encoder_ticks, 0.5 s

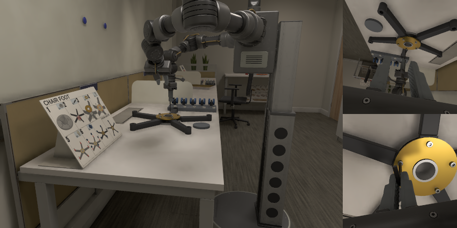R joints 89 25 -112 93 -68 -2 123, 526 -204 137, -1 -1 -100, -57 82 0, 5. L joints 100 67 -107 116 -45 29 58, 450 267 307, 0 -71 -71, 100 0 0, 30. Torso joints 794. Base. Camera 142 1365 429, 23 -94 -24, -97 -24 0
3058,2332,778,3109,1270,2024,3447,5,3187,2814,829,3366,1540,2372,2703,30,794,0,0,2048

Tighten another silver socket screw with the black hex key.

3107,2313,692,3117,1340,2056,2664,0,3185,2813,828,3365,1541,2371,2702,30,795,0,0,2048
